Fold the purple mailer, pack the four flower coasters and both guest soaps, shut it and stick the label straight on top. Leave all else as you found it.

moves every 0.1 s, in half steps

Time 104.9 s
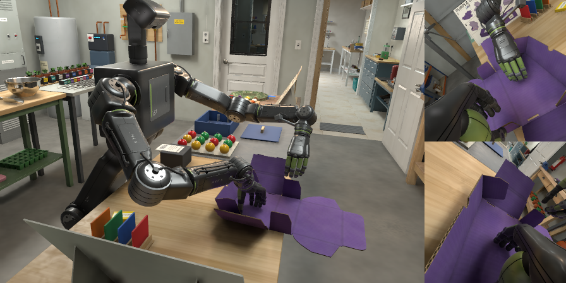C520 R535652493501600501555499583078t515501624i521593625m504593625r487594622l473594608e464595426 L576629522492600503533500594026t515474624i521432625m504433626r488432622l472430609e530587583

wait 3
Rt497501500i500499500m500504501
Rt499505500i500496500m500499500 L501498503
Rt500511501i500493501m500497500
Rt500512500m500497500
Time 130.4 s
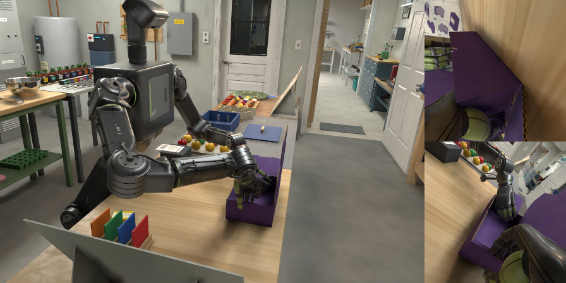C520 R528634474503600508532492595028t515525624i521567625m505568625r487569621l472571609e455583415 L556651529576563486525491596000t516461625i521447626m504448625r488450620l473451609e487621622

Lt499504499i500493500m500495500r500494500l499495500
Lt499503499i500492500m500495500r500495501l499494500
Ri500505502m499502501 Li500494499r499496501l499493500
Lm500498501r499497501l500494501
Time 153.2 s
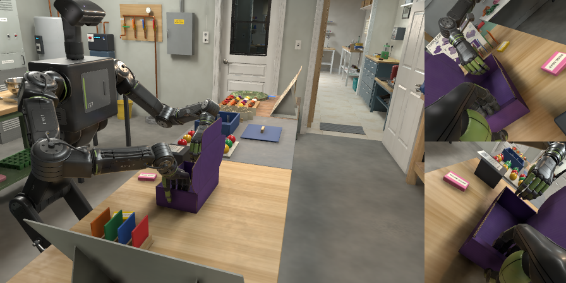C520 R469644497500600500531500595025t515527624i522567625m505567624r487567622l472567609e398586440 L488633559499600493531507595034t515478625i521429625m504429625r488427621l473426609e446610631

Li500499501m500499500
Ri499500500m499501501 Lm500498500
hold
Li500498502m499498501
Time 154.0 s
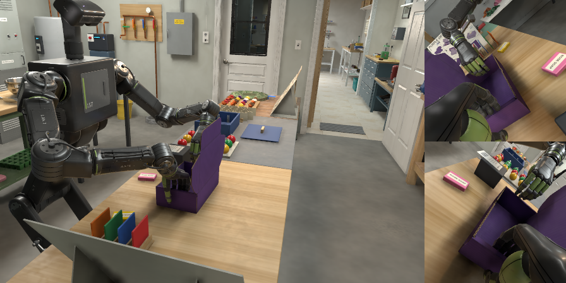C520 R469644497500600500531500595029t515524624i521568625m504569626r487569622l472571609e399587440 L488633559498600492531508595035t515478625i521429626m503427625r488427621l473426609e446610631

hold
hold
hold
R499456502 L498492503i500497500m501500500
R499412502 L498464503e510492495
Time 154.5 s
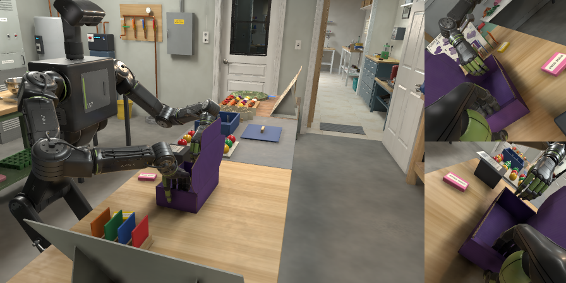C520 R470641498500600500531500595029t515524624i521568625m504569626r487569622l472571609e399585440 L488633559498600493531507595036t515478625i521428626m504427625r488427621l473426609e447610631

R498394499 L499440502
R490404494500504500500t500501500 L490436501t500503500i500498500m500498500r500497500l500497500
R466438470498528499500 L455464496503494499500
R440478445498554499500t500502500i500499500m500499500r500499500l500499500 L416496492503490499500t500506500i500496500m500495500r500495500l500494500
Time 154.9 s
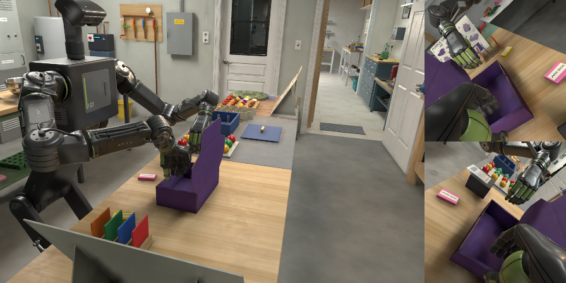C520 R468622495501600499539500592029t515525624i521568625m504569626r487569622l472571609e395577434 L485622559498600494529506596040t515480625i521425626m504426625r488425621l473423609e448609631

R425500431498566499500t500501500 L397510489503490499500r500496500
R424502428498566499500t500501500 L397510489503490499500t500505500i500496500m500496500r500496500l500496500
R429500432497566501500r500499500 L400512488503488499500t500505500i500495500m500495500r500495500l500496500
R431500433497566501500t500501500i500499500m500499500l500499500 L401514489502488501500r500495500l500496500e452530510
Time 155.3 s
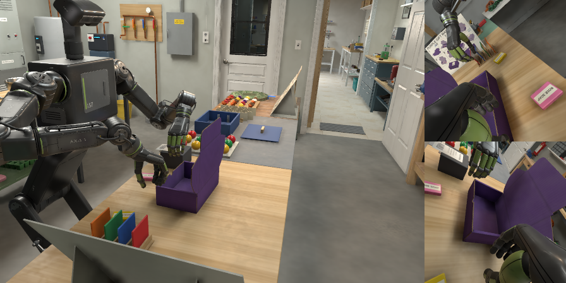C520 R451622479501600497578501562027t515526624i521567625m504568626r487568622l472570609e368570426 L463625556500600497521503598050t515486625i521420626m504421625r488420621l473418609e438615637

R431502433497566498500 L403514490502490501500t500506500i500494500m500494500r500494500l500496500e450530505
R429502432497568498500r500499500 L400512491503490499500r500495500l500496500
R428500433497568501500l500499500 L399512490503488499500t500507500i500494500m500494500r500494500l500496500
R428500433497566501500i500499500m500499500r500499500 L407510491502490501500
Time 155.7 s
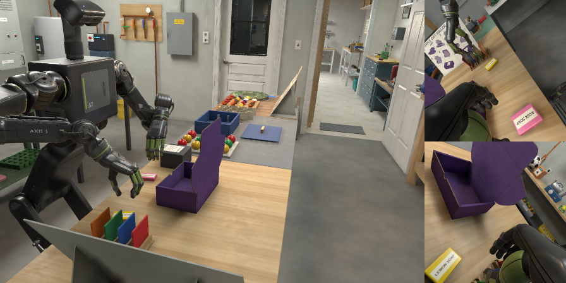C520 R436623464500600495599501516025t515527624i521567625m504567626r487567622l472569609e347559426 L441628554501600499512501599062t515492625i521414626m504414625r488413621l473412609e427621638

R429500432497566498500t500505499i500497499m500498499 L442506495502494501500t500503500l500497499
R436500436497562498500t500501500i500499500m500499500
R463498461498540499500
R488498488
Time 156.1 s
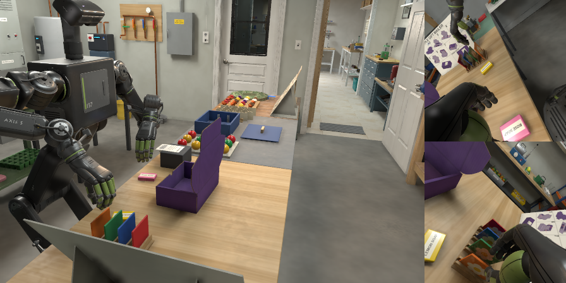C520 R423623451500600494597499477021t515529624i521565625m504566625r487567622l472569609e334548429 L434629553501600499509501600068t515495625i521412626m504412625r488411621l473411609e423623638

hold
hold
L499498502
hold
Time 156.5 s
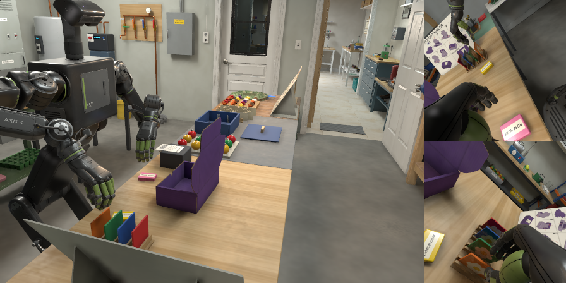C520 R423623451499600494597499474023t515528624i521566625m504566625r487567622l472569609e334548429 L434629553500600500510500600068t515495625i521412626m504412625r488411621l473411609e423623638

R501512503
R501538503
R500554504
R500556504
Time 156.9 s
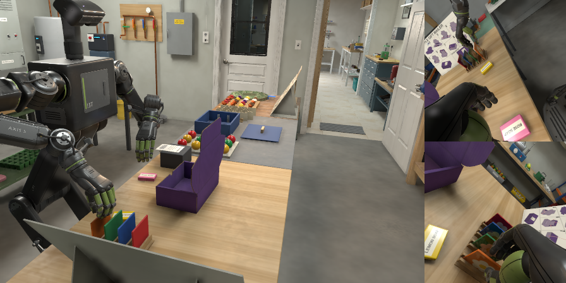C520 R423632451499600494597499475023t515528624i521566625m504566625r487567622l472569609e337551428 L434629553500600499510501600068t515495625i521412626m504412625r488411621l473411609e423623638

R501540503
R499516502
hold
hold
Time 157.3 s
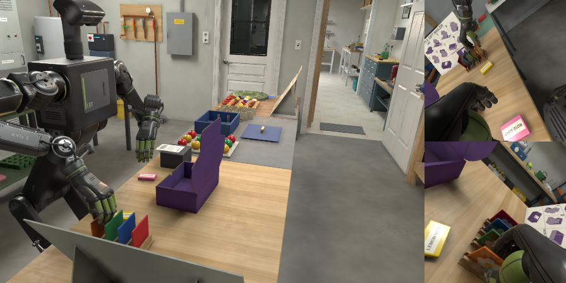C520 R423636451499600494597499475023t515528624i521566625m504566625r487567622l472569609e339553427 L434629553500600499510501600068t515495625i521412626m504412625r488411621l473411609e423623638

Rt500504500i500495500m500495500r500494500l500495500
hold
Rt500504500i500495500m500494500r500494500l500495500
Rt500504500i500494500m500494500r500494500l500494500
